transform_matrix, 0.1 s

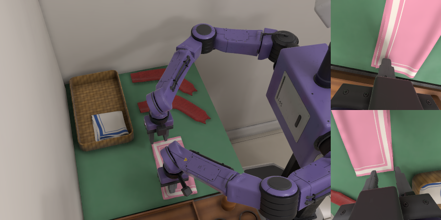R 562 -86 840, 3 0 -100, 99 10 3, 42. L 550 106 805, 3 0 -100, -99 -10 -3, 0. Base. Camera 688 678 1976, -12 -61 -78, -98 19 1
right matrix: -0.104 0.994 0.029 0.562 0.995 0.103 0.003 -0.086 0.000 0.029 -1.000 0.840; gripper: 0.042
left matrix: 0.101 -0.994 0.031 0.550 -0.995 -0.101 0.005 0.106 -0.001 -0.031 -1.000 0.805; gripper: 0.000
base: 0.000 0.000 0.000

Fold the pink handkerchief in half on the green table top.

right matrix: -0.105 0.994 0.028 0.562 0.994 0.105 0.003 -0.086 0.000 0.028 -1.000 0.839
left matrix: 0.101 -0.994 0.032 0.563 -0.995 -0.100 0.004 0.120 -0.001 -0.033 -0.999 0.792
